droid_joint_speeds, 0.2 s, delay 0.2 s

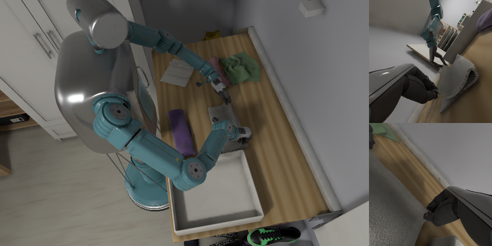R joints 53 38 -82 89 22 -52 66, 518 -179 832, 1 0 -100, 100 10 0, 0, tips 16 43 123, 20 55 125, 4 51 123. L joints 50 23 -87 43 3 48 35, 519 67 829, 35 -59 -73, -10 75 -65, 0, tips 13 -39 125, 22 -48 125, 4 -49 125. Torso joints 389. Base. Camera 252 -715 1915, 2 55 -84, 98 -19 -11

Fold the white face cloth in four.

[0.18, -0.19, -0.16, -0.43, 0.40, 0.14, -0.22, 1.00, 0.000, 0.000, 0.000, 0.000, 0.000, 0.000, 0.000, 0.000, 0.000, 0.12, -0.49, -0.17, -1.02, -0.07, 0.58, 0.34, 1.00, 0.000, 0.000, 0.000, 0.000, 0.000, 0.000, 0.000, 0.000, 0.000, -0.001, 0.000, 0.000, 0.00]
